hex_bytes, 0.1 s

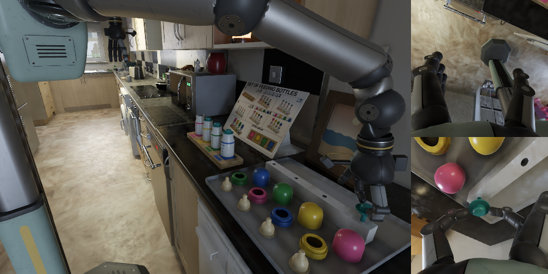R 365 333 395, 13 99 -5, 27 1 96, 31, tips 0 -26 128, 23 103 129, 0 23 130, -23 101 130. L -410 31 1101, 0 100 1, 63 1 -77, 126, tips 0 76 145, 23 -74 147, 0 -74 147, -23 -74 147. Base. Camera 1331, 0 37 93, 100 0 0

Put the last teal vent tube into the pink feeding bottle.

7FE80C80180480081CD2180080D8008008008008007E6800800800800800800800800800800000800800800800800800800800800800800800800800800
